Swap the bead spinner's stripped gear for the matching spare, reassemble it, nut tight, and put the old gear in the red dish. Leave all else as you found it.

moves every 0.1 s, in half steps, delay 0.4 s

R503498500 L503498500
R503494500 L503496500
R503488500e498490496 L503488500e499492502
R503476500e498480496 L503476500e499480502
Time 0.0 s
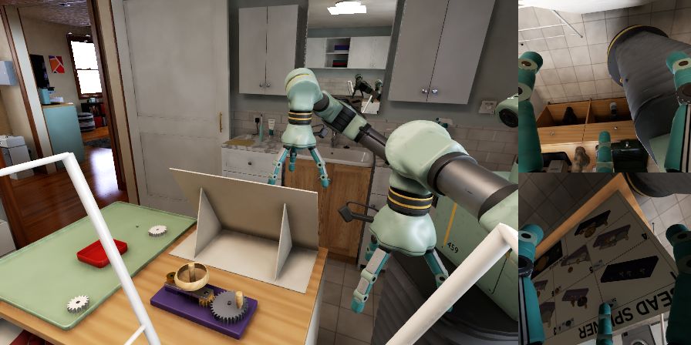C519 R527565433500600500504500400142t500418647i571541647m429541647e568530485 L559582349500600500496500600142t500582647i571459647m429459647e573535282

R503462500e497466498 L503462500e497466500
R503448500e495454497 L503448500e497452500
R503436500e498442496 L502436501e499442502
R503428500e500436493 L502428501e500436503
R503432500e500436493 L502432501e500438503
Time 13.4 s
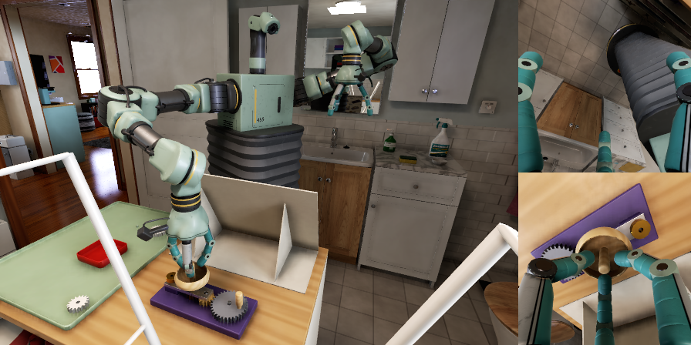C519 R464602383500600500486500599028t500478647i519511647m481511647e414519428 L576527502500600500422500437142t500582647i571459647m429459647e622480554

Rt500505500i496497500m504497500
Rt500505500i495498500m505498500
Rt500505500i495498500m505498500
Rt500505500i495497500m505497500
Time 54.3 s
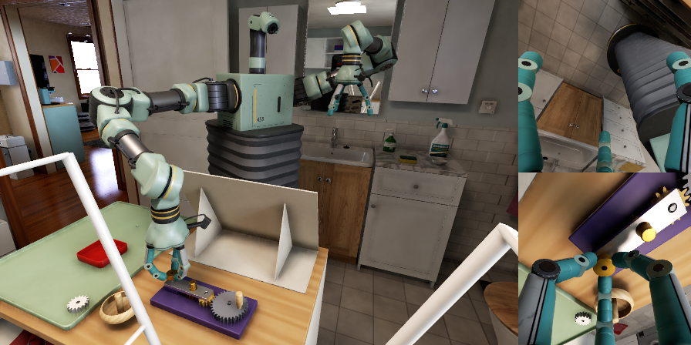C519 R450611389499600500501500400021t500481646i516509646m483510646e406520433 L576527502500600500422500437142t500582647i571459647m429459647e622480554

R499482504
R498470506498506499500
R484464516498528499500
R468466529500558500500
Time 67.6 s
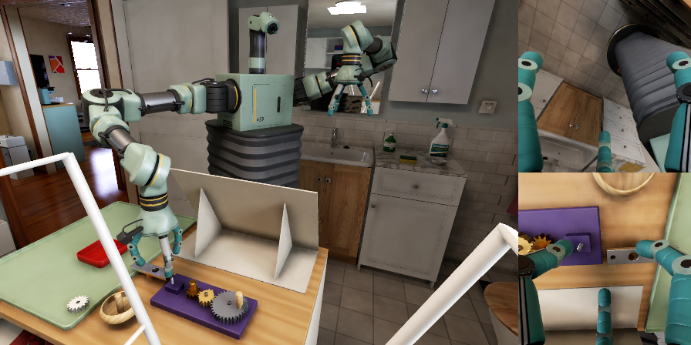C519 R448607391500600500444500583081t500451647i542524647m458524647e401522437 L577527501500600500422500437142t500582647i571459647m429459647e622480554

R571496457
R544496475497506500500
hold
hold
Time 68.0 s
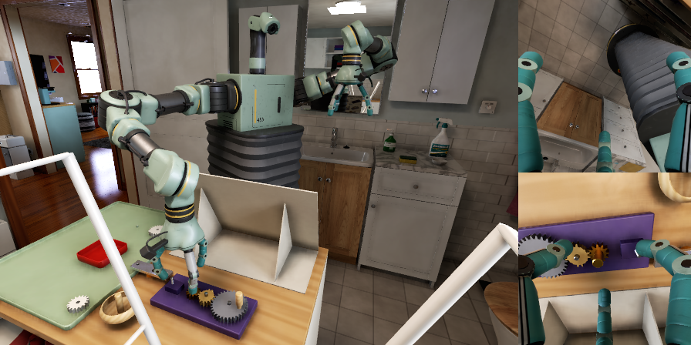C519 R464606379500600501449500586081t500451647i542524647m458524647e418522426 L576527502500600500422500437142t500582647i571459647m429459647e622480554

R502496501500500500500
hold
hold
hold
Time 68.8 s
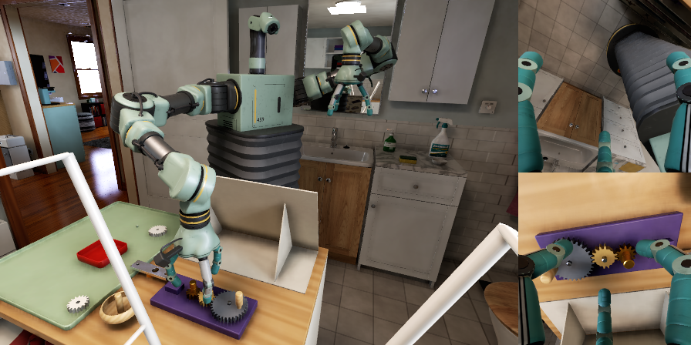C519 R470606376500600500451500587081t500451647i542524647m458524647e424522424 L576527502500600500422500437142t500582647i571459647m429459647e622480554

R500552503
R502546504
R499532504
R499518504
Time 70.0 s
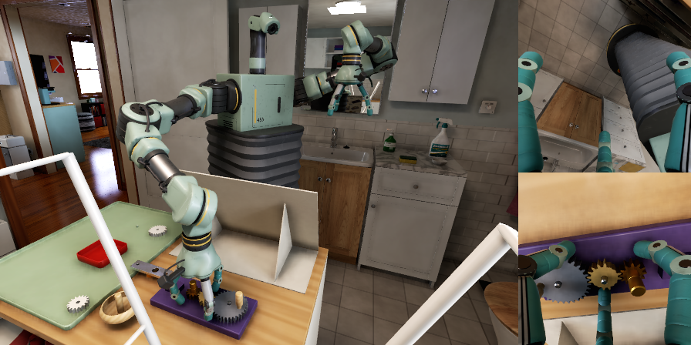C519 R470619376500600500451500587074t500455647i539522647m461523647e427529423 L576527502500600500422500437142t500582647i571459647m429459647e622480554

Rt500506500i495498500
Rt500507500i495497500
Rt500507499i495497499
Rt500507499i495497499
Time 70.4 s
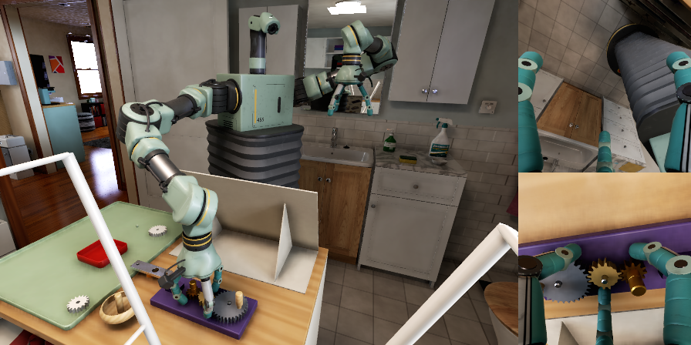C519 R470619376500600500451500587064t500463647i534519647m461522647e427529423 L576527502500600500422500437142t500582647i571459647m429459647e622480554

Rt500506500i495497500
Rt500505500
Rt500505500i497498500
Rt500505500i496497500
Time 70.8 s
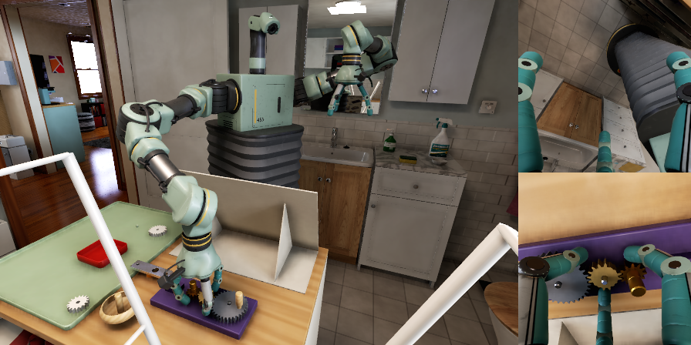C519 R470619376500600500451500587054t500472647i528516646m461523646e427529423 L576527502500600500422500437142t500582647i571459647m429459647e622480554

Rt500505500i496497500
Rt500505500i496498500
Rt500505500i496498500
Rt500505500i496498500
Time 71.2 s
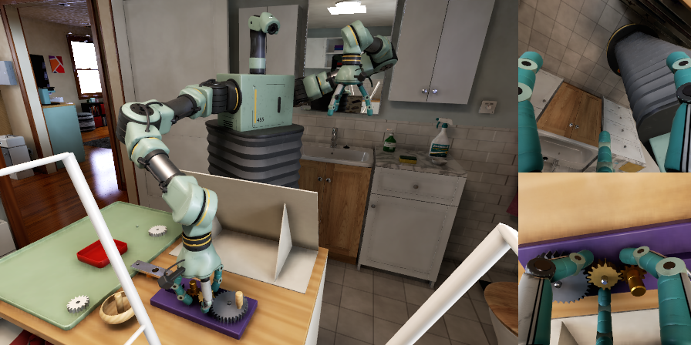C519 R470619376500600500451500587047t500478647i524514646m461522646e427529423 L576527502500600500422500437142t500582647i571459647m429459647e622480554

Rt500505500i496498500
Rt500499500i496498500
Ri496498500
Rt500499499i496497500
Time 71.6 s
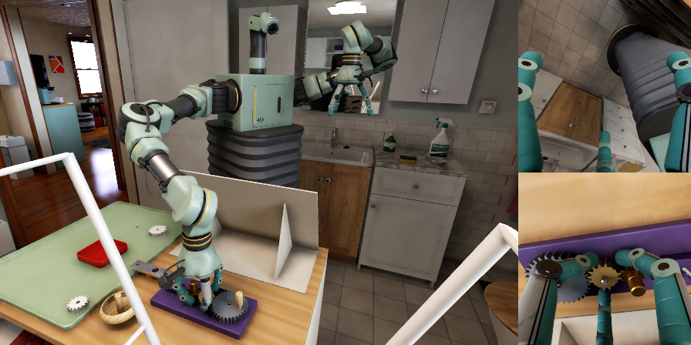C519 R470619376500600500451500587039t500484647i519511647m461523646e427529423 L576527502500600500422500437142t500582647i571459647m429459647e622480554

Ri496497500
Ri495497500
Ri495498500
Ri495498500
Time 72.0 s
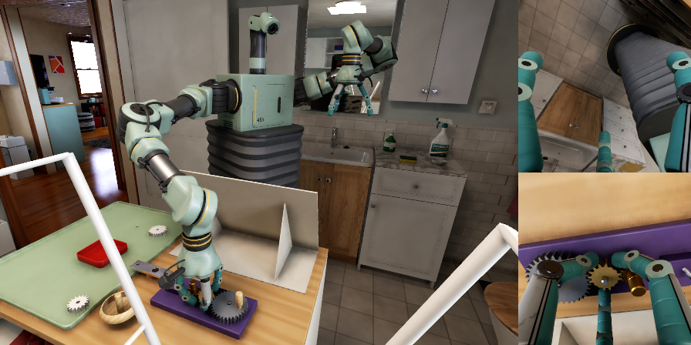C519 R470619376500600500451500587036t500483647i514508647m461523646e427528423 L576527502500600500422500437142t500582647i571459647m429459647e622480554

Rt500501500i498499499m502499500
Rt500504498i494497496m506496499
Rt500506497i493496495m508495499
R500494503i493496496m508496499
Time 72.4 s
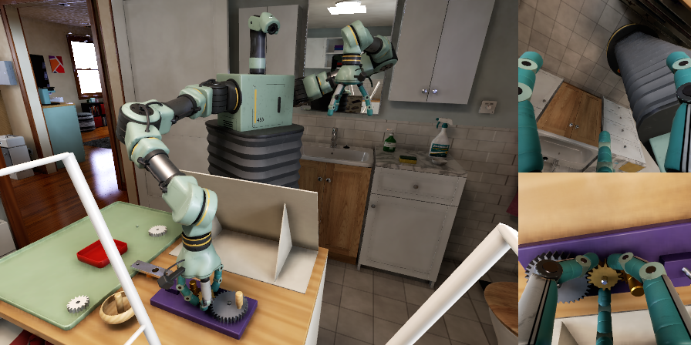C519 R470619376500600500451500587033t500483646i510506647m460523646e427529423 L576527502500600500422500437142t500582647i571459647m429459647e622480554

R500482503t500504499i495498498m507497500
R500466503t500503499
R500454503
R499448504i494498497m506496499
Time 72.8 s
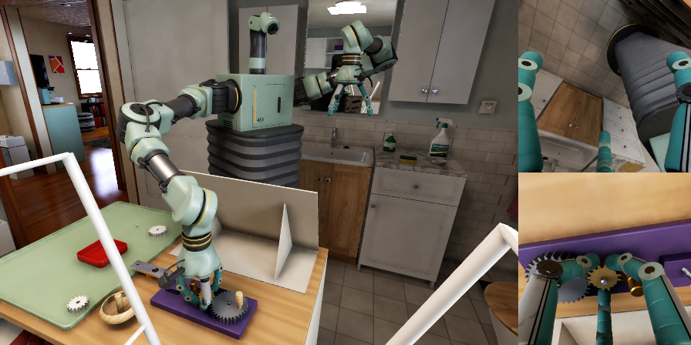C519 R470619376500600500451500587030t500485646i509505646m461522646e427529423 L576527502500600500422500437142t500582647i571459647m429459647e622480554

R500446503
R499452504
R500464503
hold
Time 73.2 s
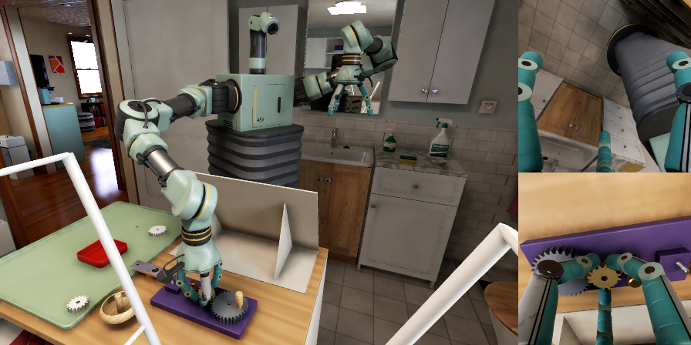C519 R470614376500600500451500587031t500485646i510505646m461522647e425526423 L576527502500600500422500437142t500582647i571459647m429459647e622480554

hold
hold
hold
R488482511500502500500
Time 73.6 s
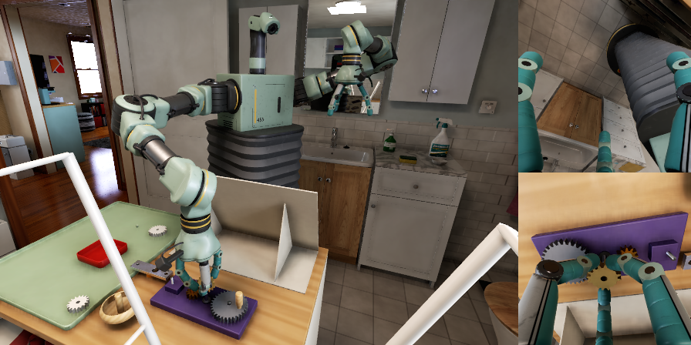C519 R470608376500600500451500587031t500485646i509505646m461522647e424524424 L576527502500600500422500437142t500582647i571459647m429459647e622480554

R471472521499506502500i495499498m507497499
R437470539499514502500
R408478555500520500500
R383488570500524500500
R373494575500526500500
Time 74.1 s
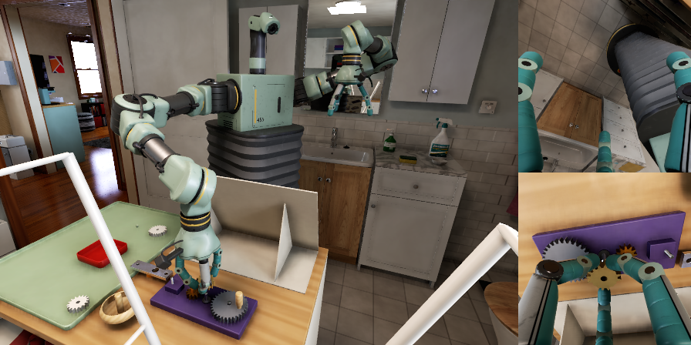C519 R469607377500600500452500588031t500485646i509505646m461522647e422523424 L577527502500600500422500437142t500582647i571459647m429459647e622480554

R369496577500528500500
R367496578500528500500
R367496578500528500500
R368496581500528500500
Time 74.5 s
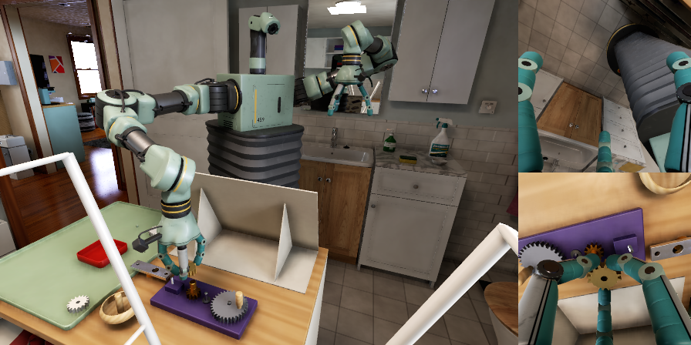C519 R453605386500600500462500593031t500485646i509505646m461522647e406521433 L576527502500600500422500437142t500582647i571459647m429459647e622480554

R366496580500528500500e412500605
R366496580502530501500e422502609
R366496580502530501500e428504611
R367496578500528500500e436504614
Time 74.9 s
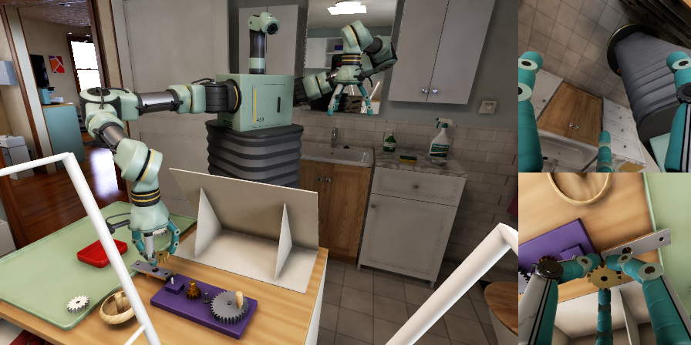C519 R433605397500600500476500597031t500485646i509505646m461522647e389521448 L576527502500600500422500437142t500582647i571459647m429459647e622480554

R367498578500528500500
R367500578500528500500
R370500578500528500500
R378502574502526501500e468494595
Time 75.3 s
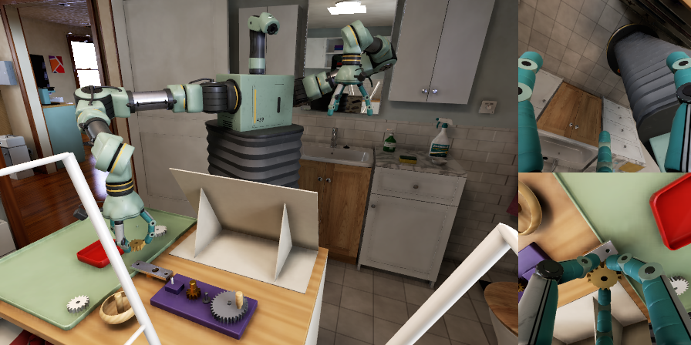C519 R413604409500600500492500600031t500485646i509505646m461522647e377521466 L576527502500600500422500437142t500582647i571459647m429459647e622480554

R406512559502520501500e479502573
R437524539500514500500
R468522522
R486514510
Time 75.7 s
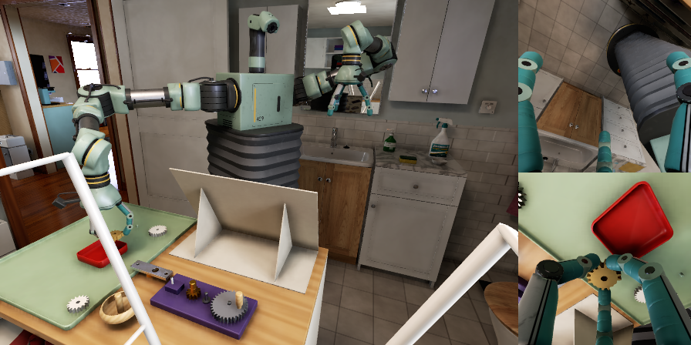C519 R393605421500600500506500600031t500485646i509505646m461522647e370520483 L576527502500600500422500437142t500582647i571459647m429459647e622480554

hold
hold
hold
hold
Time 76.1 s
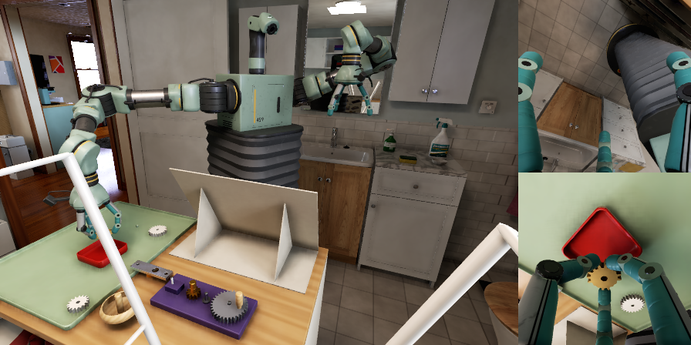C519 R385608425500600500512500599031t500485646i509505646m461522647e369522488 L576527502500600500422500437142t500582647i571459647m429459647e622480554

R503512500
R503530495
R505550493500498500500
R505560496
R503558500
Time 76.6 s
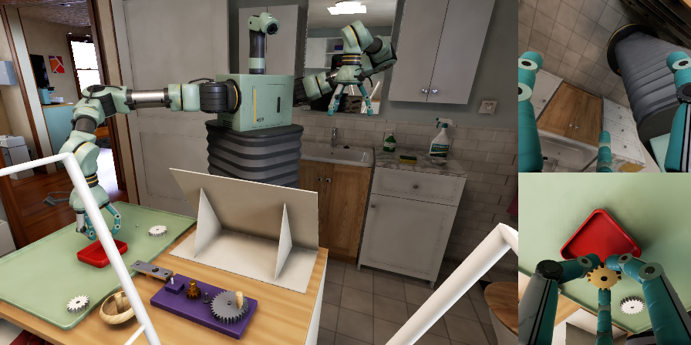C519 R385609425500600500513500599031t500485646i509505646m461522647e369522488 L576527502500600500422500437142t500582647i571459647m429459647e622480554

R502550501t500502500i497498499m505498499e507524483
R500534503t500501500i499499500m502499500e505522489
R500518503t500499500i501500500m499500500
R500494503t500498499i501501499m498501500
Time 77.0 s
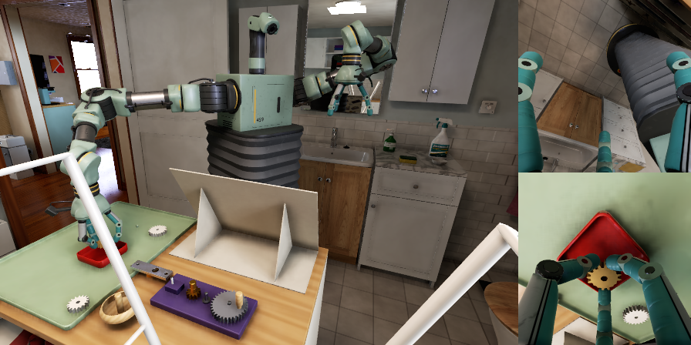C519 R385617424500600500512500599031t500485646i509505646m461522647e370525484 L576527502500600500422500437142t500582647i571459647m429459647e622480554

R500476503t500497499i503502499m497502500
R500464503t500496500i504503500m496502500
R500462503t500483501i517511501m490506500
R500470503t500475501i526515501m484509500
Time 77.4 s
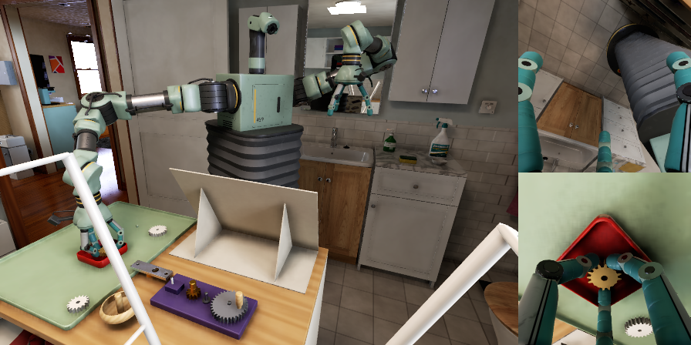C519 R385622424500600500512500599034t500483646i511505647m460523647e370527483 L576527502500600500422500437142t500582647i571459647m429459647e622480554

Rt500477500i524514500
Rm494504499
Rm501500499
Rm504498500
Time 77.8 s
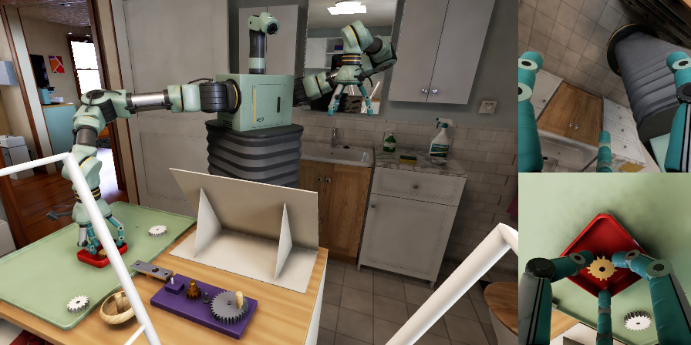C519 R385617424500600500512500599072t500462647i530517647m447530647e370525485 L576527502500600500422500437142t500582647i571459647m429459647e622480554

Rm505497500
Rm505497500
Rm506497500
Rm506496500
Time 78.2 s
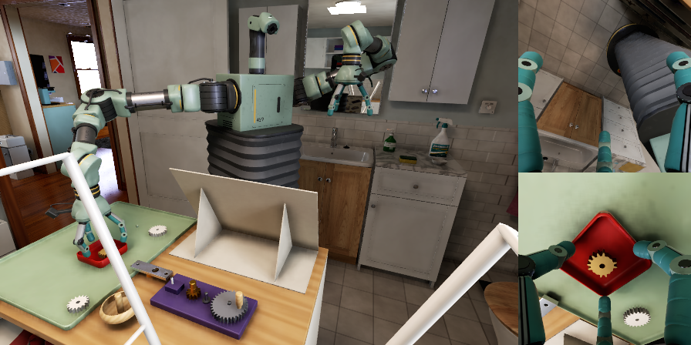C519 R385616424500600500512500599087t500454646i540523647m446532646e370525485 L576527502500600500422500437142t500582647i571459647m429459647e622480554

R500496503t500502500i498499500m502499500
R503484495t500505500i496498500m507496500
R505470482500496500500m510494500
R513468453500492500500t500505500i496497500m510494500
